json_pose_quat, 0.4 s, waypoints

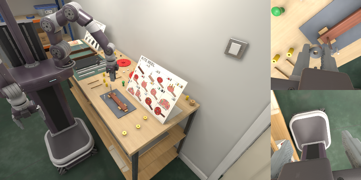R 334 -104 104, 0 0 -100, 0 -100 0, 94. L 284 432 146, 0 1 -100, 67 -74 -1, 24. Base. Camera 1078 43 755, -62 46 -64, 59 81 0
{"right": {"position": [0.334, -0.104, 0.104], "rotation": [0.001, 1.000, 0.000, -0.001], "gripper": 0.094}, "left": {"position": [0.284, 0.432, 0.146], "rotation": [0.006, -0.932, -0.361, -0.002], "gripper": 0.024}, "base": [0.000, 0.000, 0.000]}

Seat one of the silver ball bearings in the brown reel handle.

{"right": {"position": [0.334, -0.104, 0.105], "rotation": [0.000, 1.000, 0.000, 0.000]}, "left": {"position": [0.310, 0.400, 0.149], "rotation": [0.001, -0.948, -0.317, -0.001], "gripper": 0.000}}
